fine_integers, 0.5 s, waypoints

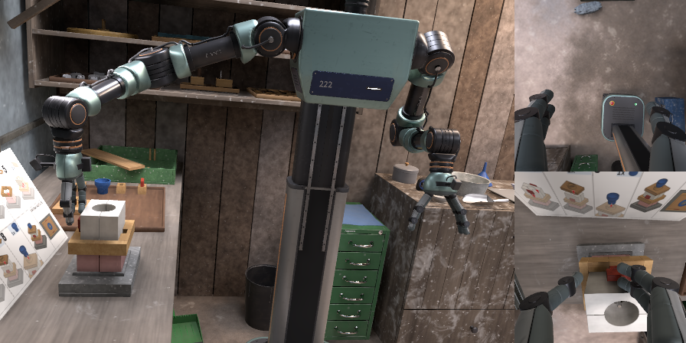R 340 -682 981, -1 5 -100, -100 -9 0, 48, tips 0 -33 146, 12 32 146, -12 32 147. L 270 250 977, 30 0 -95, 0 -100 0, 126, tips 0 75 145, 12 -74 147, -12 -74 147. Base. Camera 1310 -355 1377, -96 9 -26, 7 99 10
33973,-68167,98076,-22970,20906,606,4825,0,-3337,14586,1151,3164,14646,-1152,3231,14698,27018,24981,97704,-31038,-6,-4736,12610,0,7515,14544,1151,-7409,14653,-1152,-7409,14653,0,0,0

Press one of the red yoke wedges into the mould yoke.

34172,-68194,97944,-22882,21195,496,4853,0,-3384,14588,1151,3177,14639,-1152,3221,14700,27006,24964,97708,-31039,-5,-4743,12610,0,7516,14543,1151,-7410,14652,-1151,-7410,14652,-17,-22,0
